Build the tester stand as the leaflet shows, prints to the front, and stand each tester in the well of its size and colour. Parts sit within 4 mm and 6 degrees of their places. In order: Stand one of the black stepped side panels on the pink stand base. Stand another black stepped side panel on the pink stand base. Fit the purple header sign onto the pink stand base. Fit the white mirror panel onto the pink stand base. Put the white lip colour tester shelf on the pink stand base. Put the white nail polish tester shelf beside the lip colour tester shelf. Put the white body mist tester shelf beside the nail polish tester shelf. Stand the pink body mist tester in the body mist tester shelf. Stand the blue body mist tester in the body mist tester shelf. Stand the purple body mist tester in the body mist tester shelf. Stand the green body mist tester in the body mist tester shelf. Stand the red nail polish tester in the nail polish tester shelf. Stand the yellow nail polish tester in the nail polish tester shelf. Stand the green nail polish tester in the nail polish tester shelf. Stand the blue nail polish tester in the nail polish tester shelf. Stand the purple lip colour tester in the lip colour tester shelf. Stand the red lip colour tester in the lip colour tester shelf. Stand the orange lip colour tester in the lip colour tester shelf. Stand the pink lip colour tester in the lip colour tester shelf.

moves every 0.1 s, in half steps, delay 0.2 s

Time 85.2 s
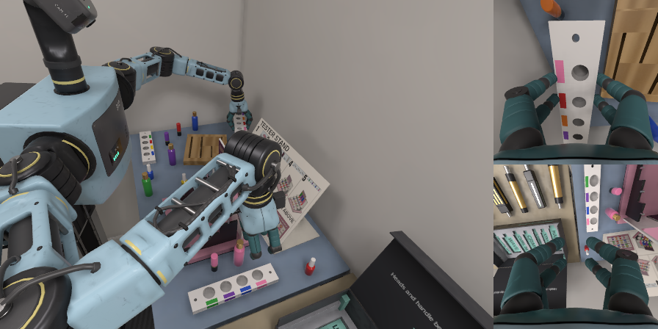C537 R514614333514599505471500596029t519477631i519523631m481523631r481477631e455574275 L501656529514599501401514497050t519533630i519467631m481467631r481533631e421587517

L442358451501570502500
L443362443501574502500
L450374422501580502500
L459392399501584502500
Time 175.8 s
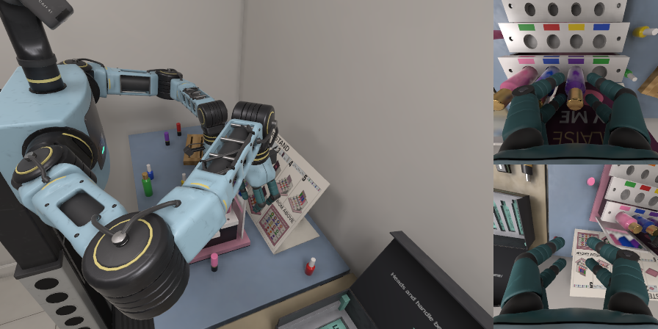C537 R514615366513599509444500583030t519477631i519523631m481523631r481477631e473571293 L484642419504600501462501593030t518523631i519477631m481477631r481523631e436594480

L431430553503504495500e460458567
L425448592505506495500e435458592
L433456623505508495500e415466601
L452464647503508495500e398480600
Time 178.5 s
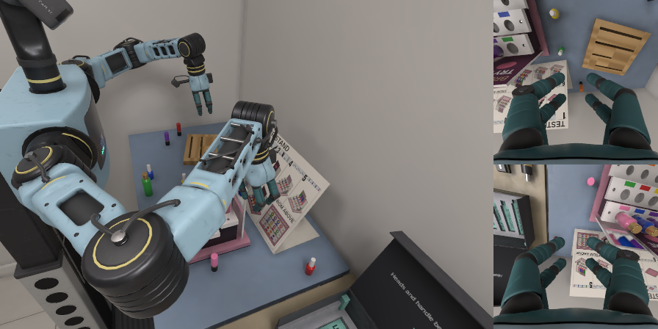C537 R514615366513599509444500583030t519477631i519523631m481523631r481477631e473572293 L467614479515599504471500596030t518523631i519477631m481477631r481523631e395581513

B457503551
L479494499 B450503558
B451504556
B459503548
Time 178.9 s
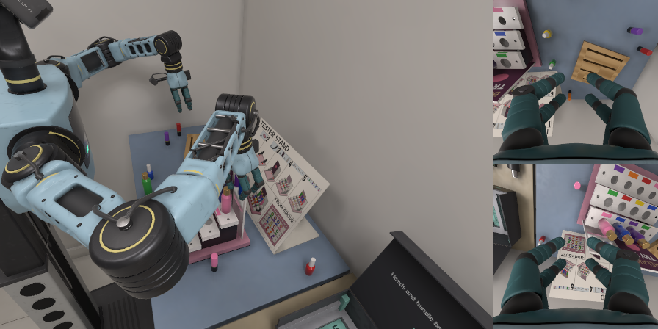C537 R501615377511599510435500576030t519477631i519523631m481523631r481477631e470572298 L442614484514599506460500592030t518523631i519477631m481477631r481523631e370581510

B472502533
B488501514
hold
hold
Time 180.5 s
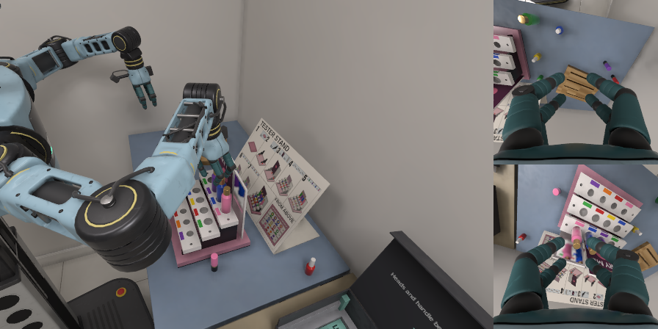C537 R486615386510599512426500567030t519477631i519523631m481523631r481477631e465572306 L414614485513599508449500586030t518523631i519477631m481477631r481523631e336581500

R407552572495516503500i500501500
R390560583495520505500e529490594
R381562590495520505500
R379564590498522507500
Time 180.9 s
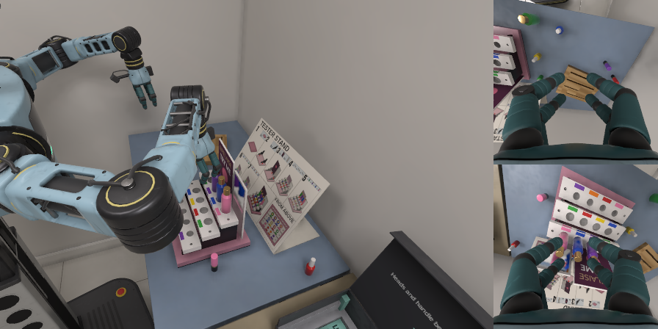C537 R475622396510599508431501573035t519474631i519526631m481526631r481474631e468571313 L414614485513599508449500586030t518523631i519477631m481477631r481523631e336581500

R379564588498522507500
R379566588498522507500e505510635
R379566588498520507500e492516643
R377566591498520507500e480522644
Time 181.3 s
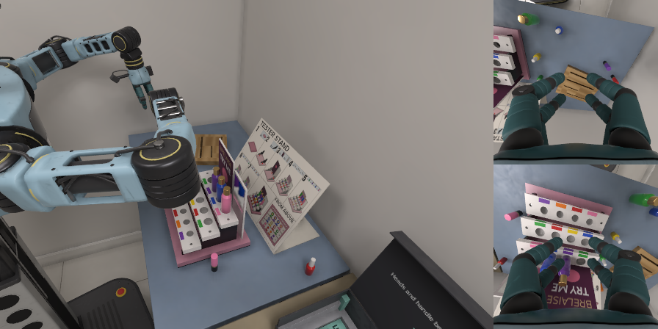C537 R455633411507600504441501581035t519474631i519526631m481526631r481474631e472570332 L414614485513599508449500586030t518523631i519477631m481477631r481523631e336581500

R379566590500522508500e469530639
R379564590500522508500
R382564587500520508500
R396566575500518506500
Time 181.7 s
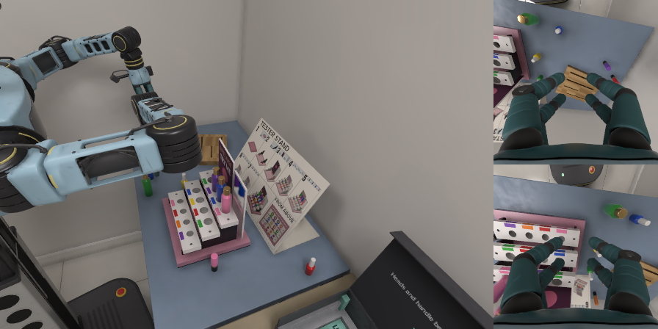C537 R435644426504600501452501588035t519474631i519526631m481526631r481474631e470573357 L414614485513599508449500586030t518523631i519477631m481477631r481523631e336581500

R415566562502516506500
R444562540
R468552521
R487534506
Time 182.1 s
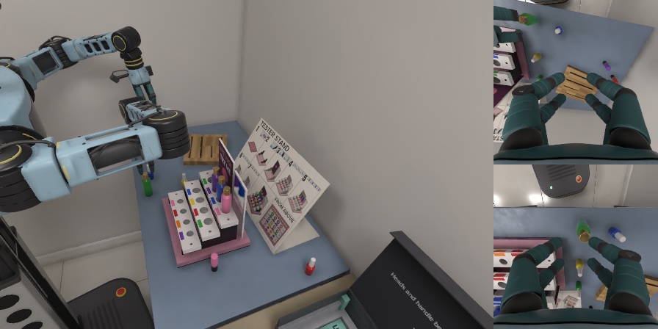C537 R418655439501600499461501592035t519474631i519526631m481526631r481474631e461581376 L414614485513599507449500586030t518523631i519477631m481477631r481523631e336581500

R496518499
hold
hold
hold
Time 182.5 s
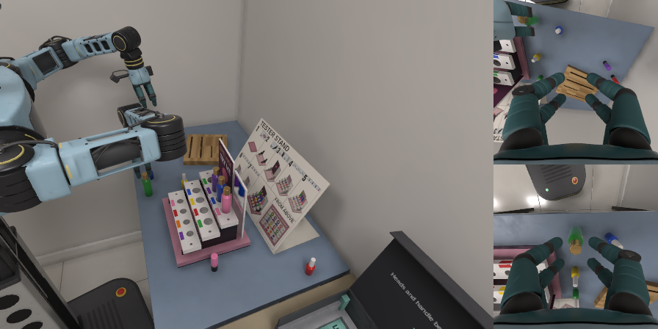C537 R416661441500600500462500593035t519474631i519526631m481526631r481474631e458585380 L414614485513599507449500586030t518523631i519477631m481477631r481523631e336581500

R501516498500502500500
R504534499e492512508
R504550499
R503554497500500500500
R501552498
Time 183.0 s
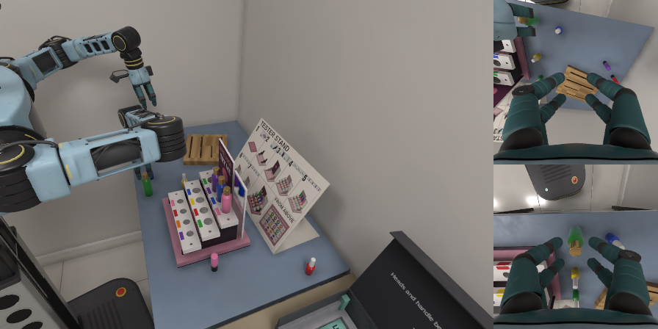C537 R416663441500600500463500593035t519474631i519526631m481526631r481474631e457587380 L414614485513599507449500586030t518523631i519477631m481477631r481523631e336581500

R499544496t500507500i500494500m500494500r500506500
R499528498t500513500i500488500m500487500r500512500
Rt500513500i500488500r500512500
Rt500503499i500496499m500496499r500504499
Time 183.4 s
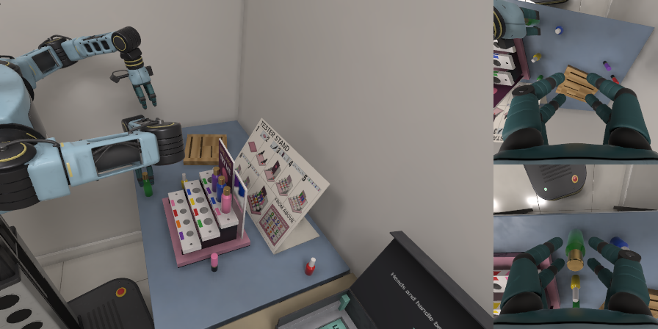C537 R416673441500600499463500593030t519477631i519524631m481524631r481476631e456591381 L414614485513599507449500586030t518523631i519477631m481477631r481523631e336581500

Rt500508497i500488496m500488496r500512496
Rt500502499i500498499m500497499r500502499
Rt500508498i500491497m500490497r500509497
Rt500511496i500485494m500485494r500515494
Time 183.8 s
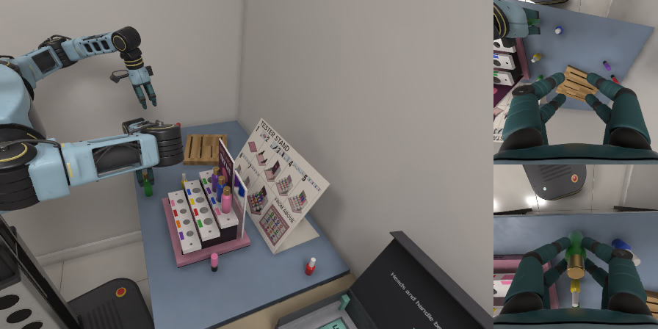C537 R416674441500600500463500593013t519486631i519515630m481515631r481485630e456592381 L414614485513599507449500586030t518523631i519477631m481477631r481523631e336581500

R501494496t500515493i500478489m500478489r500522489
R501474496t500513494i500480491m500480490r500519491
R507448496t499510496i500484493m500483492r500516493
R525422493501500498500t499508497i500486494m500487494r500513494
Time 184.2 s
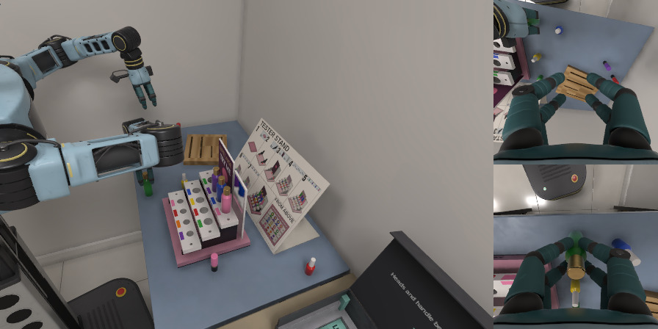C537 R416674441500600500463500593004t519490630i519511629m481511630r481489629e456592381 L414614485513599507449500586030t518523631i519477631m481477631r481523631e336581500

R549402491501500496500t499507497i500488495m500489495r500511495
R577392486502500493500t499506498i500489496m500491496r500510496
R596388481502500493500i500491496m500492497r500508497e537434445
R610394477502500491500t499505498i500491496m500493497e536434434
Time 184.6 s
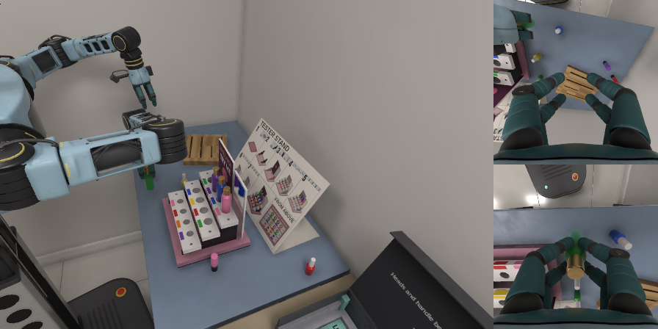C537 R420663441501600501463500593004t519491630i519511630m481509629r481490629e459586378 L414614485513599507449501586030t518523631i519477631m481477631r481523631e336581500

R619402474504500491500t499505498i500492497m500494497r500507497
R628416468503500489500t499504499i500494498m500495498r500506498
R637432463503500489500t499503499r500505498
R643448462503500489500i500495497m500496498r500504498
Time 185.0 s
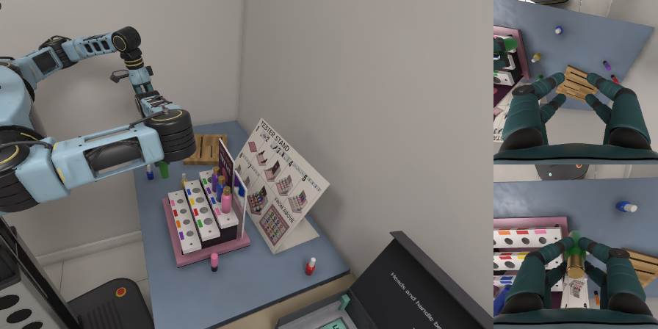C537 R438645438505600503463500593004t519490630i519511630m481510630r481490630e466575368 L414614485513599507449500586030t518523631i519477631m481477631r481523631e336581500

R645464461503500489500i500495498r500503499
R636480466503500489500t499502499i500496498m500497499e513494449
R617498473503500489500e509498463
R584516482
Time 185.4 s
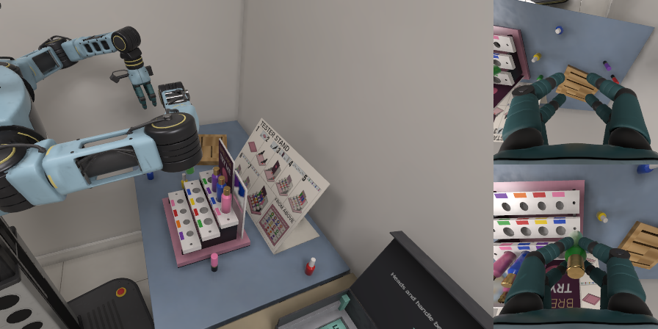C537 R464635432512599505462499593005t519490630i519512630m481510630r481489630e471572352 L414614485513599507449500586030t518523631i519477631m481477631r481523631e336581500

R549526489500502494500t499503499i501494498
R521524494m501496498r501504498
Rt499504498r501505498
Rm501496498r501505498
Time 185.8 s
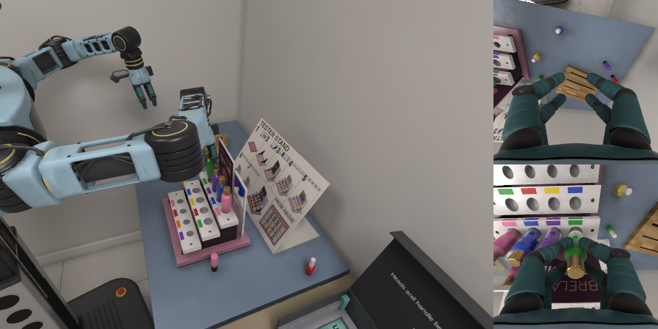C537 R478638429516599506463500593006t519490630i519512630m481511630r481489630e471573349 L414614485513599507449500586030t518523631i519477631m481477631r481523631e336581500

hold
Ri501493497m501495498r501505498
Rt499505498i501492496m501493497r501506497
Ri501491496m501493497r501507497
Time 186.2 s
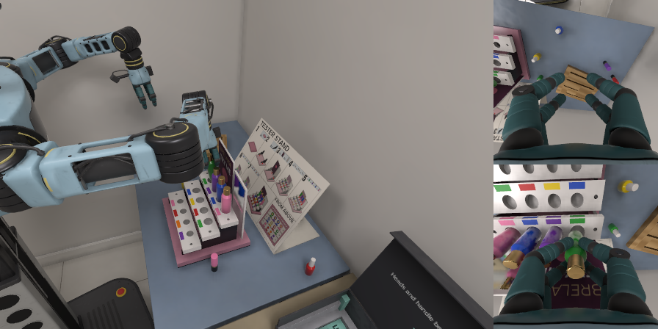C537 R478639429516598506463500593005t519490630i519512630m481511630r481489630e471573349 L414614485513599507449500586030t518523631i519477631m481477631r481523631e336581500

Ri501491496m501492497r501507497
Rt499506498i501491496m501492497r501508497
Ri501490496m501492497r501508497
Ri501490496m501492497r501508497
Ri501491496m501493497r501508497
Rt499505498i501492497m501493498r501507498
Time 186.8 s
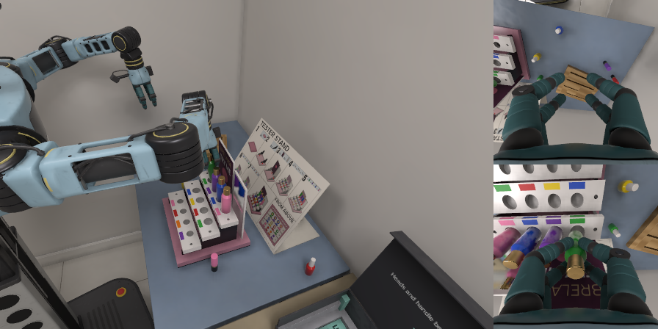C537 R478639429517598506463500593004t519490630i519511630m481510630r481489629e471573350 L414614485513599507449500586030t518523631i519477631m481477631r481523631e336581500

Ri501492497m501494498r501506498
Rt499504498i501493497m501495498r501506498
R496502499502498499500i501494498m501495498r501505498
R494506500i501494498m501495498r501505498
R494510500t499503499i501494498m501495498r501504498
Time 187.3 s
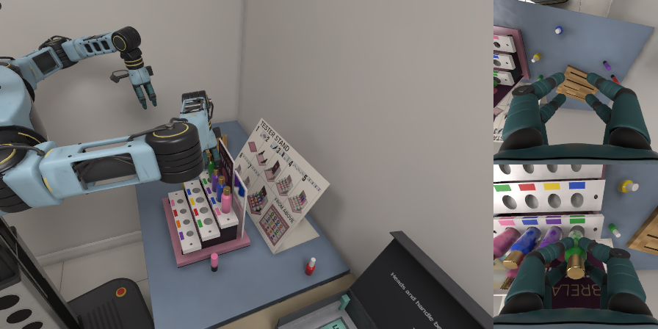C537 R478639429517598506463500593005t519490630i519511630m481510630r481489630e471573350 L414614485513599507449500586030t518523631i519477631m481477631r481523631e336581500

R496510499t499504499i501493497m501495498r501505498
R496510499i501493497m501495498r501505498
R493510498501500502500t499504498i501493497m501495498r501505498
R493508496i501494498m501495498r501505498
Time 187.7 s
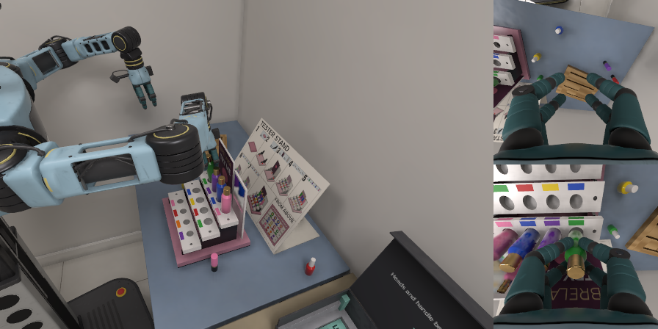C537 R478641429517598507462500593005t519490630i519511630m481510630r481489630e472574350 L414614485513599507449500586030t518523631i519477631m481477631r481523631e336581500

R492508494i501494498m501496498r501504498
R497506497498500507500
R502506499497500511500i501492497m501494498r501506498
R507506502495500514500t499505498i501491496m501493497r501507497
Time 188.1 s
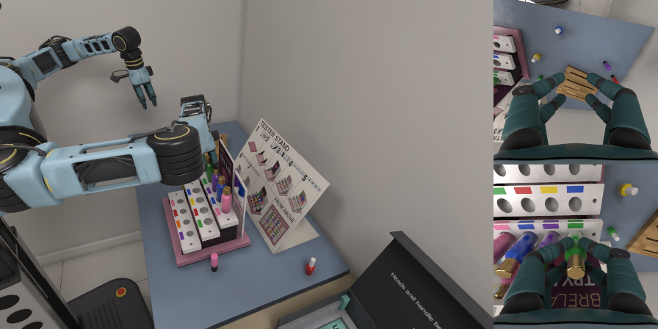C537 R477642429516598507462499593005t519490630i519511630m481510630r481489630e472575350 L414614485513599507449500586030t518523631i519477631m481477631r481523631e336581500

R509508502495500514500t499506498i501490496m501492497r501508497
R509508502495500514500i501490496m501492497r501508497
R509508502495500514500i501490496m501492497r501507497
R509508502495500512500i501491496m501493497r501507497
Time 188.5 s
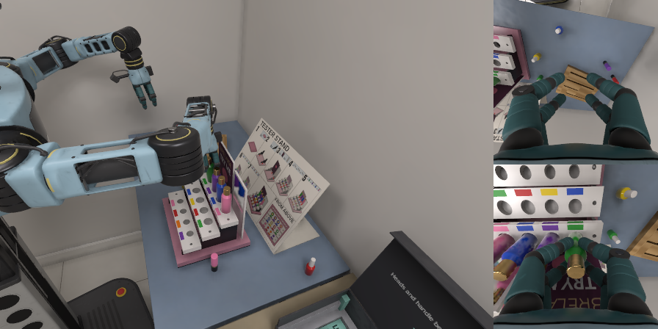C537 R478644430509599505462499593005t519490630i519511630m481510630r481489629e472576351 L414614485513599507449500586030t518523631i519477631m481477631r481523631e336581500

R509508502495500512500t499505498i501492497m501494498r501506498
Ri501493497m501494498r501506498
Rt499504498i501493497m501495498r501505498
Ri501493497m501495498r501505498
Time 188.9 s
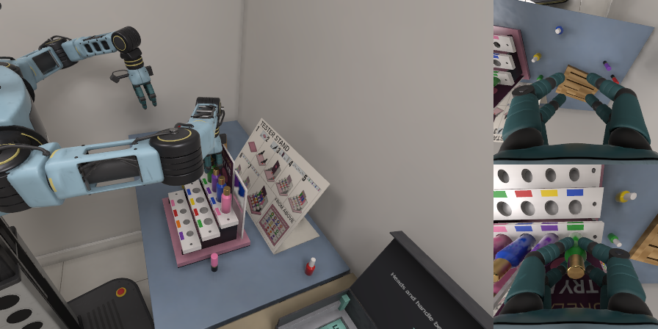C537 R479645430502600501462499593004t519490630i519511630m481510630r481489629e471578354 L414614485513599508449500586030t518523631i519477631m481477631r481523631e336581500

Ri501494497m501495498r501505498
Ri501493497m501495498r501505498
Rt499505498i501492496m501494497r501506497
Rt499502499i501496499m501497499r501503499
Rt500499500i500500501m500500501r500500501
Rt500498500i500502500m500502500r500498500
Rt500496500i500504500m500504500r500496500
Rt500490500i500510500m500511500r500490500
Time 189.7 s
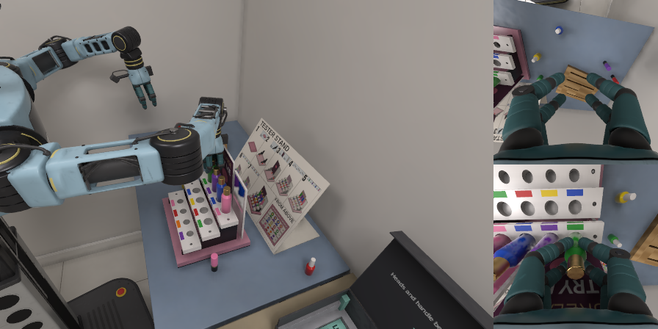C537 R480645430500600501462499593006t519489630i519512630m481511630r481489630e471579354 L414614485513599507449500586030t518523631i519477631m481477631r481523631e336581500

Rt499487501i500512501m500513501r500487501
Rt499489501m500511501r500488501
Rt499496501i500504501m500505501r500494501
R499484496r500499500
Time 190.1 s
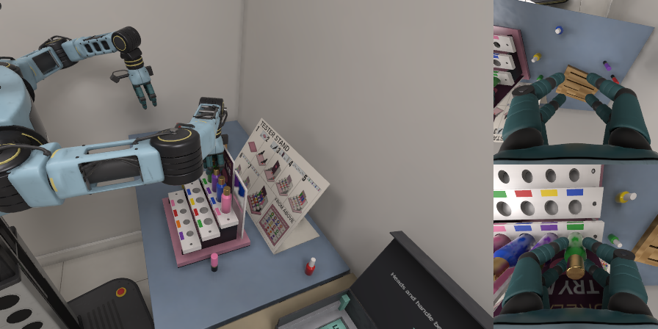C537 R480646430500600501462499593022t519481630i519519630m481518630r481481630e471579354 L414614485513599507449500586030t518523631i519477631m481477631r481523631e336581500

R499462496i500497500m500497500r500502500
R498434494t500505499i500492498m500491498r500508499
R499414490t500501500i500500499m500499500r500501500e498460492
R498414468501502496500t500502500i500498500m500498500r500502500
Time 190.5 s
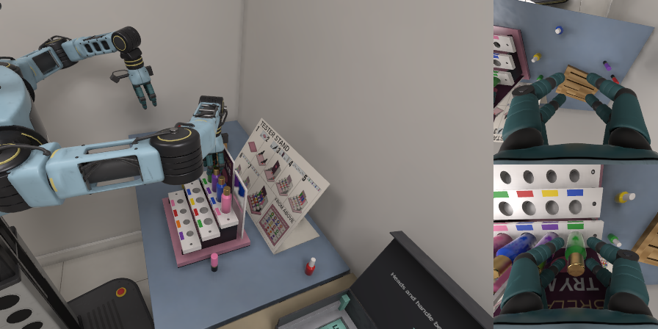C537 R480643430500600501462499593030t518476631i519523631m481523631r481476631e471578354 L414614485513599507449500586030t518523631i519477631m481477631r481523631e336581500

R497428433503506489500t500499501i500503501m500503501r500498501
R499446395506510482500
R510458365508514475500
R526468350509516471500
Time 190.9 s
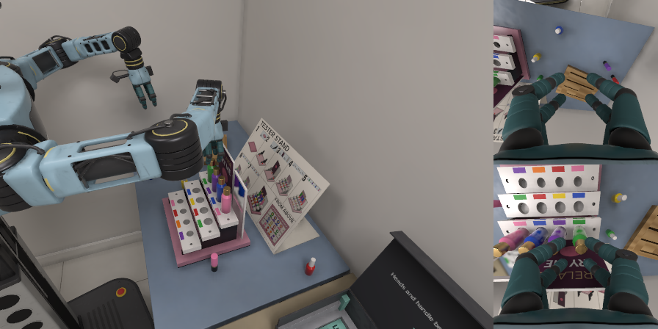C537 R480629424504600502464499593026t518478631i519521631m481520631r481478631e472570343 L414615485513599507449501586030t518523631i519477631m481477631r481523631e335581500

R544478347510518466500m500501500e477502343
R562486353509518464500e465512354
R579492363507518465500
R596500377505518465500
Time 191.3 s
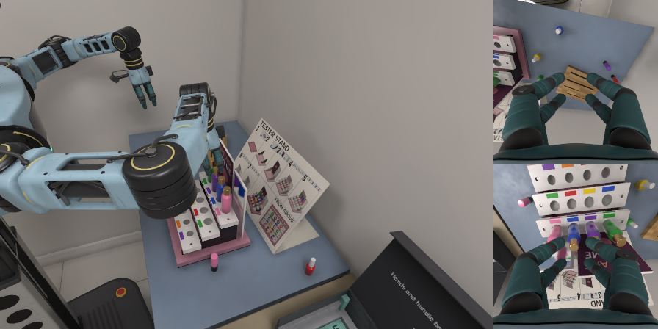C537 R484624403519598507471499596027t518478632i519522631m481521631r481478631e471570323 L414614485513599507449500586030t518523631i519477631m481477631r481523631e335581500

R611510388503518466500
R620522400504518468500
R625538411502516470500
R629556424502514475500
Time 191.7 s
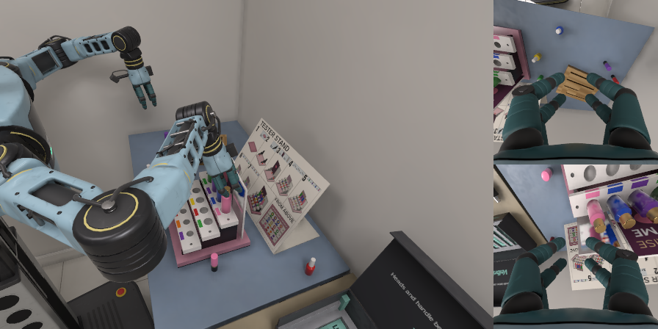C537 R500623382539592509481499598027t518478632i519522631m481522631r481478631e464574302 L414614485513599507449500586030t518523631i519477631m481477631r481523631e336581500

R629572439501510479500
R626586452499508482500
R623596463500506485500e522512536
R619602472e533510553
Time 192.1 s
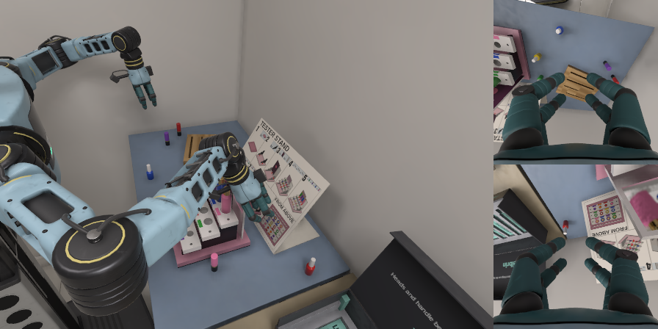C537 R524633369553585506489499599027t518478632i519522631m481522631r481478631e461580297 L414614485513599508449500586030t518523631i519477631m481477631r481523631e336581500

R617606481500502492500
R608604486
R593598492
R573582495
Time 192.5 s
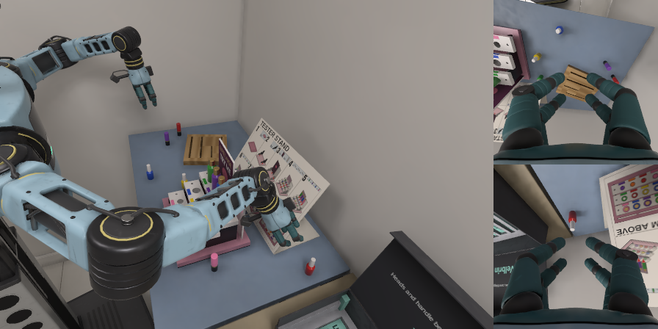C537 R543648365557582505492499600027t518478632i519522631m481522631r481478631e465581304 L414614485513599508449500586030t518523631i519477631m481477631r481523631e336581500

R553564498
R533542499
hold
hold
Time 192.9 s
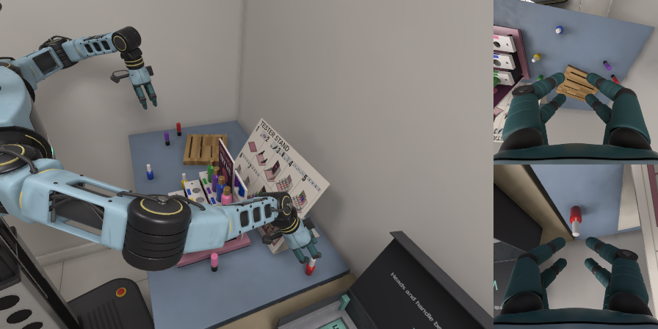C537 R558664364557582505492500600027t518478632i519522631m481522631r481478631e471588318 L414614485513599508449500586030t518523631i519477631m481477631r481523631e336581500

hold
hold
hold
hold
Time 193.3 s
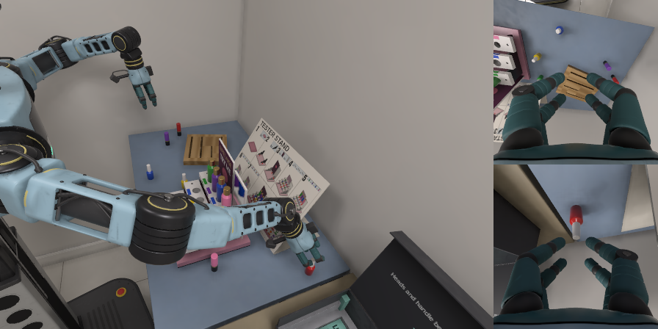C537 R559666364558581505492500600027t518478632i519522631m481522631r481478631e471588319 L414614485513599508449500586030t518523631i519477631m481477631r481523631e336581500

hold
R496498501
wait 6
R511516501
R521534503
R528544503
R527542501t500506500i500495500m500495500r500505500
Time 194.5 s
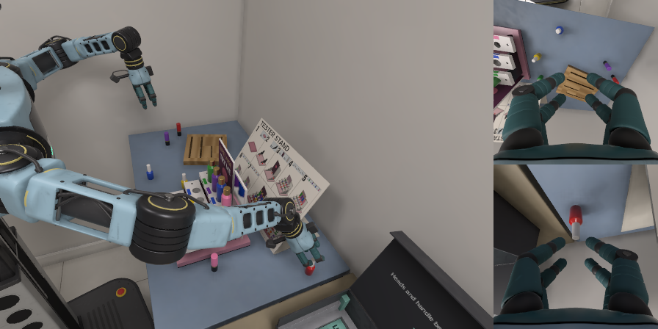C537 R559666364558581505492500600027t518478632i519522631m481522631r481478631e471589320 L414614485513599508449500586030t518523631i519477631m481477631r481523631e336581500

R516528500
Rt500506500i500495500m500495500r500505500
Rt500506500i500495500m500495500r500505500
Rt500506500i500495500m500495500r500505500
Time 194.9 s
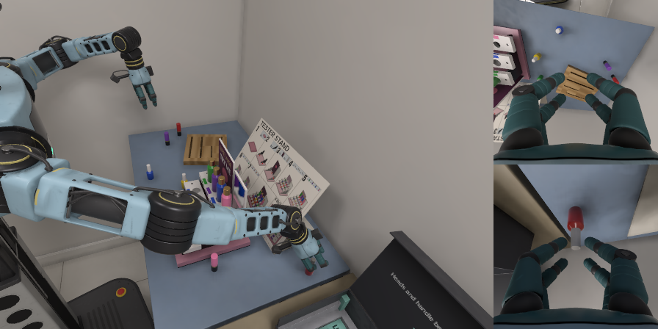C537 R564674365558581505492500600019t518483632i519518631m481518631r481481631e472595328 L414614485513599508449500586030t518523631i519477631m481477631r481523631e336581500

Rt500506500i500495500m500495500r500505500
R498498501t500501499i500499500m500495500r500505500
Rm500495500r500505500
Ri500500499m500495500r500505500
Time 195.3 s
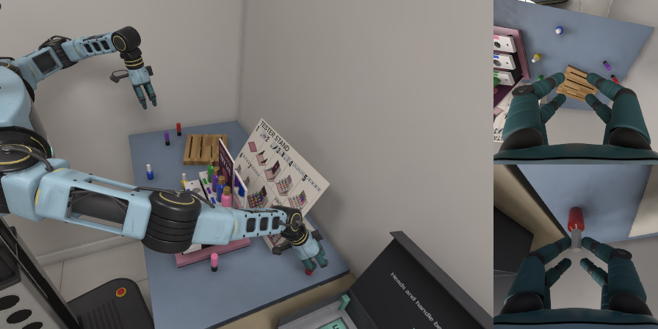C537 R564674365558581505492500600011t518487632i519515631m481514631r481486631e472595329 L414614485513599508449500586030t518523631i519477631m481477631r481523631e336581500

Rm500495500r500505500
Rm500495500r500505500
Rt500502500i500496499m500497499r500503499
Rt500506498i500489497m500492496r500509496
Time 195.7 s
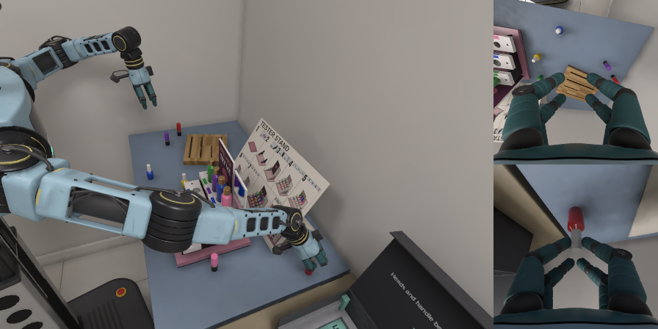C537 R565674365558581505492500600012t518487631i519516631m481508631r481491631e472595329 L414614485513599508449500586030t518523631i519477631m481477631r481523631e336581500

Rt500510496i500483494m500486492r500515492
R496494499t500512495i500482493m500484491r500516491
R494474500i500482492r500516491
R487450499t500512495
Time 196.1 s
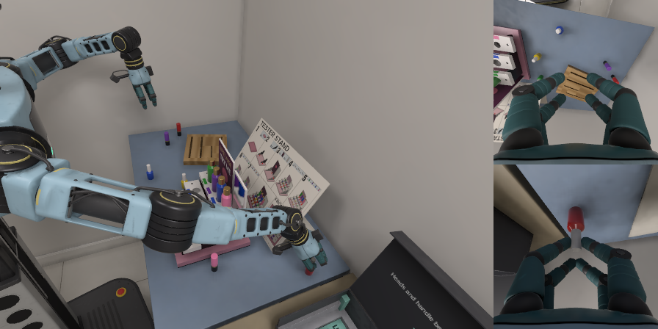C537 R565674365558581505492500600009t518488631i519514631m481506630r481494631e472595329 L414614485513599508449500586030t518523631i519477631m481477631r481523631e336581500

R463426502498498501500e496444447
R434412501498496501500
R405404502498494501500
R387402503498492501500
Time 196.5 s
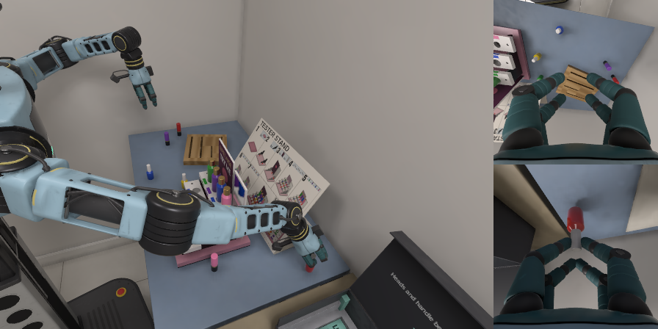C537 R563668365558581505492500600009t518488631i519513631m481505630r481494630e472591324 L414614485513599507449500586030t518523631i519477631m481477631r481523631e336581500

R379400503498490501500
R375402506496490501500
R375402511496490501500
R374404515496492501500
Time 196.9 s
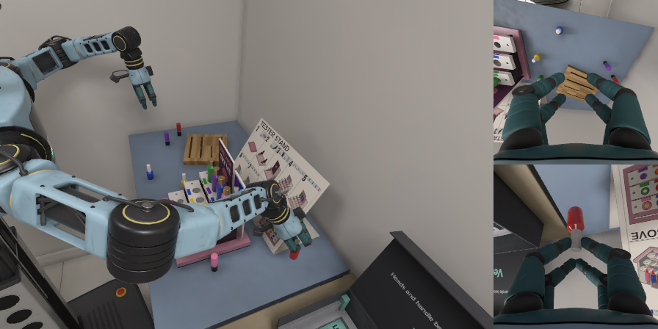C537 R546651365558581506487501599009t518488631i519513631m481505630r481494630e467582307 L414614485513599507449500586030t518523631i519477631m481477631r481523631e336581500

R374406523496492501500
R373410530496490501500
R372416540496490501500
R373420550496490501500
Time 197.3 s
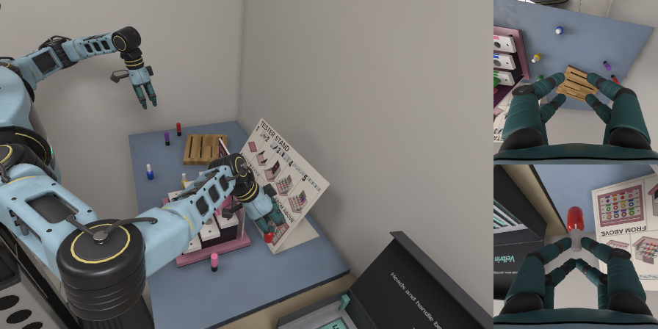C537 R523633368558581508482503598009t518488631i519513631m481505630r481494630e459580294 L414614485513599507449500586030t518523631i519477631m481477631r481523631e336581500

R376428564496490501500e521468532
R380438578496490501500e535458553
R384454591494490502500e546448581
R388474598494490502500e550450603
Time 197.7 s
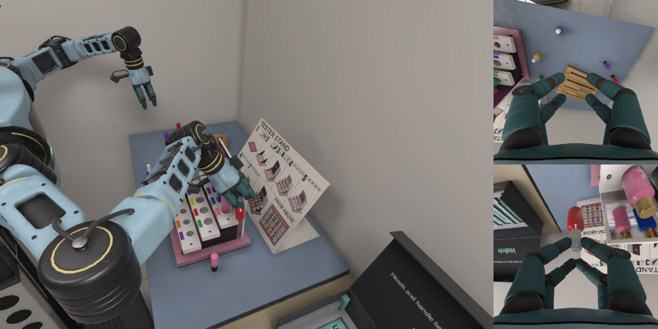C537 R502620377558581510476505597009t518488631i519513631m481505630r481494630e460576297 L414614485513599508449500586030t518523631i519477631m481477631r481523631e336581500

R397510602494488500500e549460615
R408548597496486499500e542478619
R431590576496486499500e534504605
R455618556496486501500e526526582
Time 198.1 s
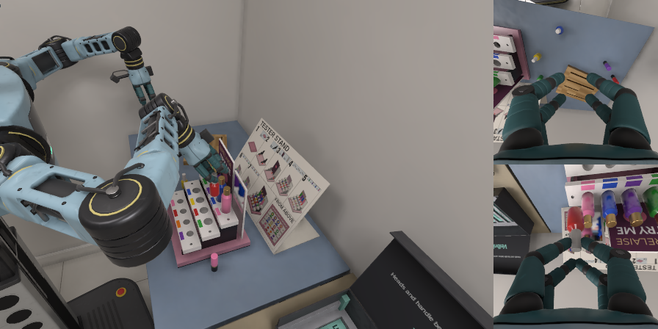C537 R485618393558581511470509595009t518488631i519513631m481505630r481494630e469569315 L414614485513599508449500586030t518523631i519477631m481477631r481523631e336581500

R476626533498488501500
R488618518498490501500
R495594505
R496568501
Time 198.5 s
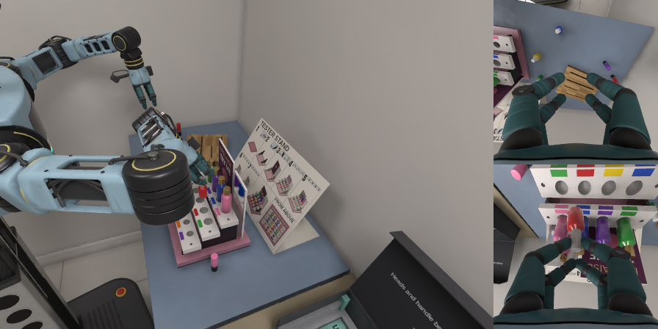C537 R478636403558581513464511593009t518488631i519513631m481505630r481494630e472574327 L414614485513599508449500586030t518523631i519477631m481477631r481523631e336581500

R496540499
hold
R498506499
hold
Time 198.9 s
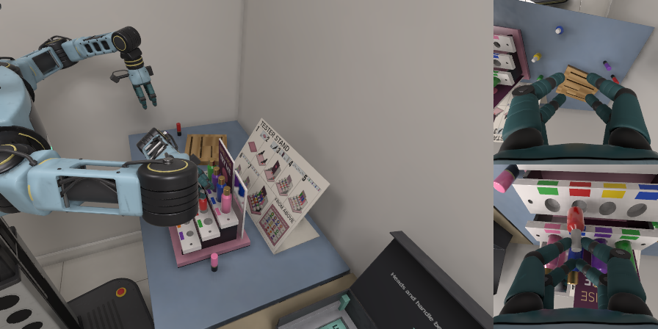C537 R477647404557581513462511592009t518488631i519513631m481505630r481494630e473578329 L414614485513599508449500586030t518523631i519477631m481477631r481523631e336581500

hold
hold
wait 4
R499500498502498501500
R503504497504498501500
